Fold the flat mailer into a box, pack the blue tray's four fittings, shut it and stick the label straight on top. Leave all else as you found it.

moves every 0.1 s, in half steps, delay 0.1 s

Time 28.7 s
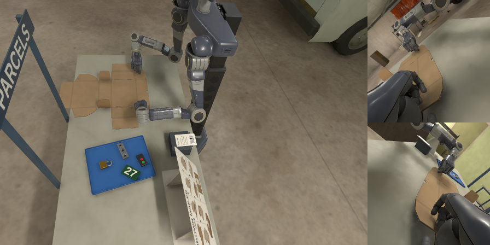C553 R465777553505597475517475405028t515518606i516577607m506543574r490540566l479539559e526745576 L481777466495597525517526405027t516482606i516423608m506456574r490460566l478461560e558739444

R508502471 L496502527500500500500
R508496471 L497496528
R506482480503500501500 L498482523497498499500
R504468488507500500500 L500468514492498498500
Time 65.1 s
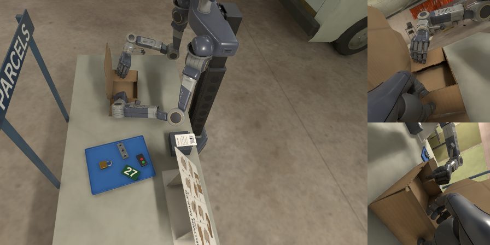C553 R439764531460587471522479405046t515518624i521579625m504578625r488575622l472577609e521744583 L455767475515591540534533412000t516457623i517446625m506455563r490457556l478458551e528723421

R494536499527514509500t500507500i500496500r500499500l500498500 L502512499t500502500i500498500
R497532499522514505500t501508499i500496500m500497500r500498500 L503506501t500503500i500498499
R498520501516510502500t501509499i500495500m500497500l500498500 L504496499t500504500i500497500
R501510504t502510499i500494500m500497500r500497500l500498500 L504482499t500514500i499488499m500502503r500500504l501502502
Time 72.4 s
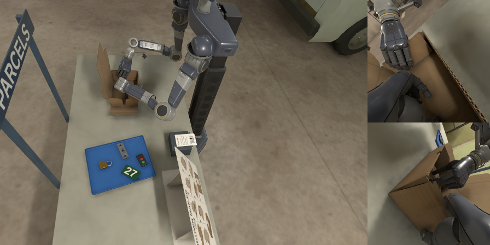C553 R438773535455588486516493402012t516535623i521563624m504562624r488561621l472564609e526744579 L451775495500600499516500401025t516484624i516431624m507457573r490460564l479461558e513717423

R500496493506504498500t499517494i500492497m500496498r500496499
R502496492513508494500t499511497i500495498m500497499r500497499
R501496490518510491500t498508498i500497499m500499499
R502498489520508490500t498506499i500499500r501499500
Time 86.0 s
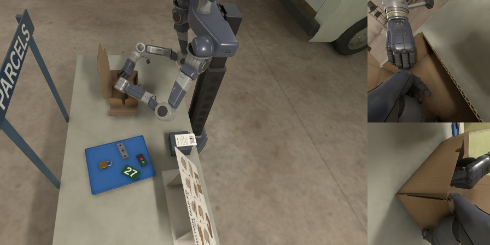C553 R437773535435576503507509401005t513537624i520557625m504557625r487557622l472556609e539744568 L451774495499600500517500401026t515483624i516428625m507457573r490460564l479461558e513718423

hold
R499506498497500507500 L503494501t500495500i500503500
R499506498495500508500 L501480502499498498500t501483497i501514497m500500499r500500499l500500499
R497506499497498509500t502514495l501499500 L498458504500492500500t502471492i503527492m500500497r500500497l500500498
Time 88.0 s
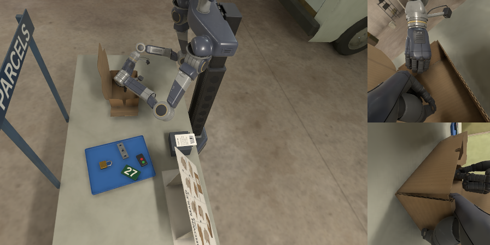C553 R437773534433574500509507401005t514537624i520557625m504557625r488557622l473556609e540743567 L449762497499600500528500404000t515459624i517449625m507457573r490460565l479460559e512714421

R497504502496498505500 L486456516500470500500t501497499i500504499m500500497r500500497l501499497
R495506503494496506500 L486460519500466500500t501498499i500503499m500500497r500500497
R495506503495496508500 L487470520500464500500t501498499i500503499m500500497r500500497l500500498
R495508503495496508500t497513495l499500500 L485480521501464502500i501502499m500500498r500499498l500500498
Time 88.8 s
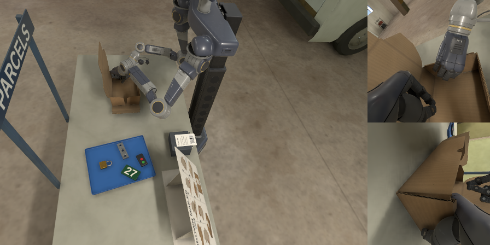C553 R436772534432573494513503401005t514537624i521557625m504557625r488557622l472556609e539743568 L443750504499600499569500428000t514462624i518451625m507457567r490459559l479460554e506712423

Rt502514496 L485488521500464500500
L485488521500464500500t500496499i500499500
L488490522500462500500
R494512502 L488490522500462500500t500496498m500500501
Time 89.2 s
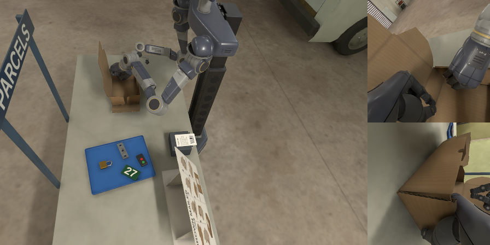C553 R436772534432573493514503401005t515537624i521557625m504557625r488557622l472556609e539743568 L440748508500600499586500449000t514462624i518451625m507457569r490459561l478460556e502714430

L486490523500464500500t500496498r500500501
L485488521500464500500e469494537
L485488521500464500500r499500500e467492538
L485490524501464502500m500500499e467492545
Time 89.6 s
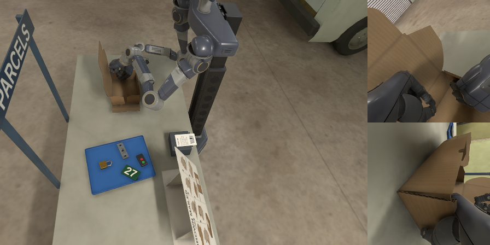C553 R436772534432573492514502401005t515537624i521557625m504557625r488557622l472556609e539743568 L437745513500600500597500475000t514462624i518451625m507457570r490459562l478460556e496714438

L487492528500464500500r500500499
L484496534500464500500r500500499l501500499
L482504545500464500500m500500499
L483512551500466500500
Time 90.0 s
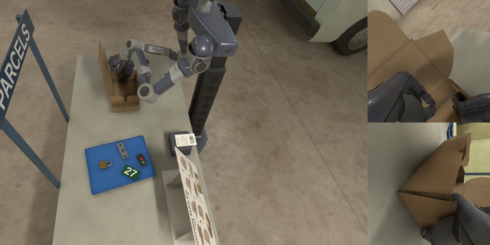C553 R436772534432573492514502401005t515537624i521557625m504557625r488557622l472556609e539743568 L434744519500600500600500502000t514462624i518451625m507457569r490459561l479460556e489713449

L484516553500472500500
L488522544498480501500
L494526530500490500500
L496526517500496500500
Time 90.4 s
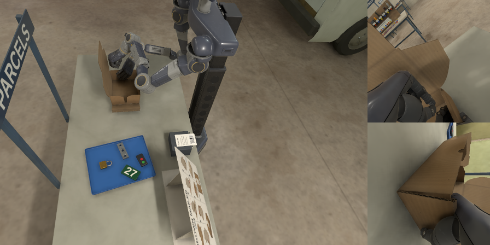C553 R436772534432573492514502401005t515537624i521557625m504557625r488557622l472556609e539743568 L431747530500600500597500523000t514462624i518451625m507457568r490459561l479460555e484711464

L497520509
L499512506
hold
hold
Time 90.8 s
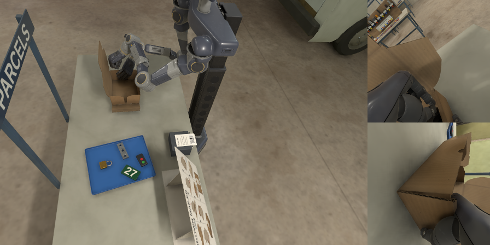C553 R436772534432573492514502401005t515537624i521557625m504557625r488557622l472556609e539743568 L430751532500600500597500525000t514462624i518451625m507457568r490459561l479460555e484712467

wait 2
L500500500
L498502501
hold
Lt500497499i500498500
hold
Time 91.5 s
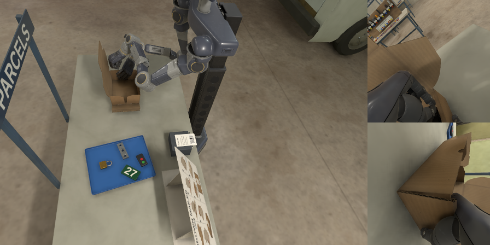C553 R436772534432573492514502401005t515537624i521557625m504557625r488557622l472556609e539743568 L430752533500600500597500525000t514462624i518451625m507457568r490459561l479460555e485712467

hold
R494512499502500511500 L501502494501496502500e497496495
R496512498505500511500 L502504492501492502500e498498494
R496512498506500513500 L500506493
R496512498506498513500 L501508497
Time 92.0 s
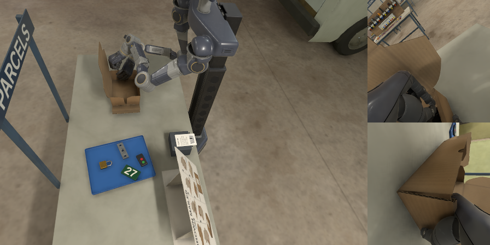C553 R436772534431572495514506401005t515537624i521557625m504557625r488557622l472556609e539743568 L430752531499600500596501528000t514462624i518451625m507457568r490459561l479460555e484712466

R494514499505498511500 L500508500
R494516499504498509500 L501508502
R494516499502500511500 L501508502
R496518501 L500508500
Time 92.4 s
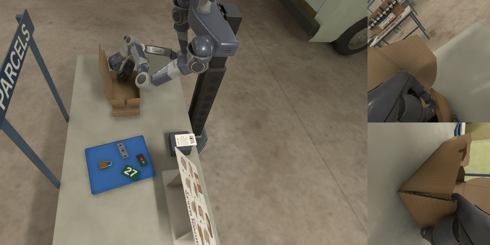C553 R436772533431572498514511402005t516537624i521557625m504557625r488557622l472556609e539743569 L430754531499600500596501529000t514462624i518451625m507457568r490459561l479460555e485712466

R496520501 L500510500
R496522501 L500514500t501491496i502504497
R496524501 L499518498t503477490i504517490
L499522498t505466481i507529479m500499498r500499498l500500499
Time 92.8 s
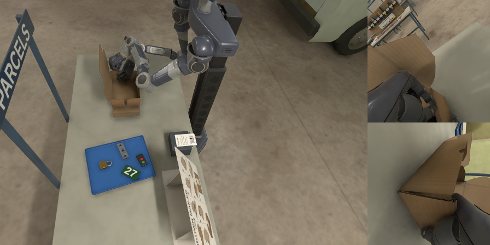C553 R436773533431572499513512402005t515538624i521558625m504558625r488557622l472556609e539743569 L430755531499600500596501528000t514461623i519451625m507457568r490459561l479460555e485713466

R493524500 L502524499t506467482i507530480m500500497r500499497l500500498
R493524500 L499524496i508530481
L498524494t504507503i500494503m499501508r500501507l500501506
Lt504504503i500495502
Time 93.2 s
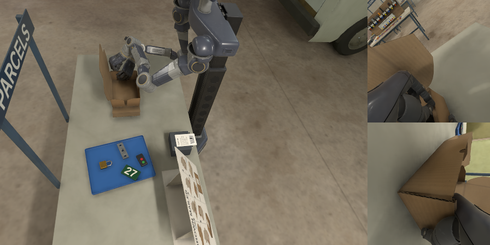C553 R436773533431572499513512402005t514538624i521558625m504558625r488557622l472556609e539743569 L430756532498600501596501528000t510457621i517453623m507456566r490458559l479460553e485713467

Lt504503503
Lm500499502r500500502
Lt504501502i499498501
Lt503500502
Rt503517493i500493497m500496498 L498526494
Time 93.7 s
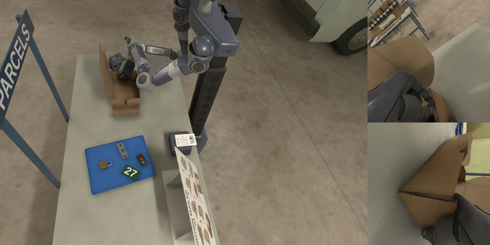C553 R436773533431572499513512402005t514538624i521558625m504558625r488557622l472556609e539744569 L430755532498600501596502528000t511458623i518449625m506457574r490460566l478461560e485713467

R493520500t504528487i500487495m500492497r500495498l501499500 L498516494t504499501i500502500
R493516500t505534482i499483493m501490496r500494498 L498506494t505486494i503517493m500500498r500500498l501500498
R494512499t505534482 L498494494t507472486i506531484m500500497r500500497
R494510499 L498482494t507465480i508537477m500500497l501500497
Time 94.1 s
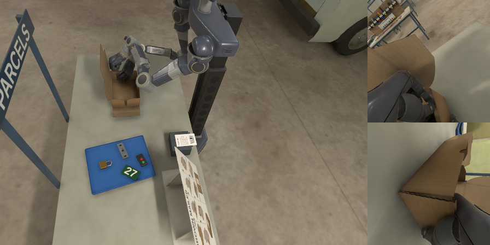C553 R436773533431572500513512402004t514538624i521557625m504557625r487557622l473555610e539744569 L430755532499600500596501528000t513458624i517449626m506456574r490460566l479461560e485713466

R494510499i500483492 L502470492m500500497r500500497l501500497
Rt505534482r501494497 L506466484500502500500i507532479m500500497r500500497
L512464471500510500500t508494499i500500501m500500497r500500497l500500498
L518464458500518500500t510479489i503514490m500500497r500500497l500500498e507496445
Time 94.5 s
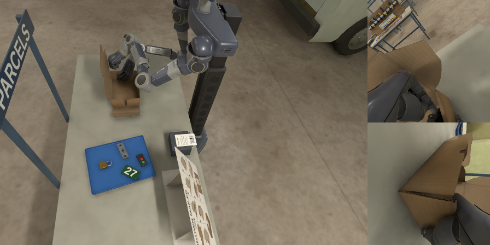C553 R436773533430572499514512402004t515539624i521557625m505557625r487556622l473555610e539744568 L430750530499600500596500528000t509445617i520468617m506455570r490460562l479461556e485712465

L522474450500526500500t508493499i501503499r500500497l500500498e518502429
L523486447500534500500t507499501i500498501e529510424
L523496454499538498500t506509503i499487505m500501500r500500501l500500501e535512429
L520502465499538498500t505524504i498474507m500501503e536510438
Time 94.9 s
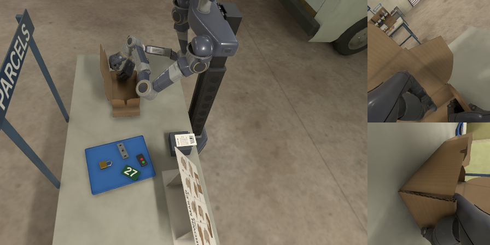C553 R436773533430572499514512402004t515539624i521557624m505557625r487556622l473555610e539743568 L435744519499600500600501509000t508448620i519462621m506455569r490460559l479461554e488713450

L519506474500538500500t503532504i497466505r499499505l500500505e534508447
L517508479500538500500t503530503i498465504m500501505e534506449
L517508479500540500500t504520501i498475500r500500504
L516508480500540500500i499489499m500500502r500500502l500500502
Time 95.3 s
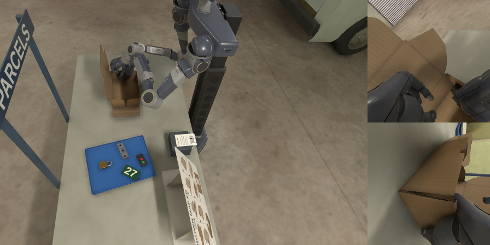C553 R436773533430572499514512402004t515539624i521557624m505557625r487556622l473555610e539743568 L439745513499600500598501480016t511476624i517433627m506456572r490459563l479461558e496715438

L516510480499538498500t503503500i499497499m500500501r500500502
L515510479499538498500r500500501
L516508477500538500500
L517508479500538500500
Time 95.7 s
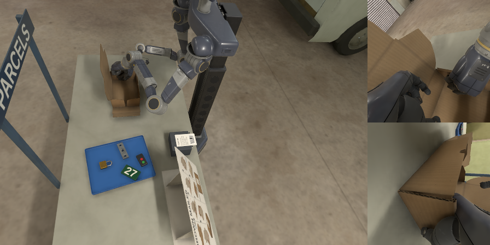C553 R436773533430572499514512402004t515539624i521557624m505557625r487556622l473555610e539743568 L442746508500600500588500453029t514484624i516423626m506456574r490459566l478461559e503715429

L516508480500538500500i499501500e520486465
L516510480500538500500
L516510480500540500500
L516510480500540500500
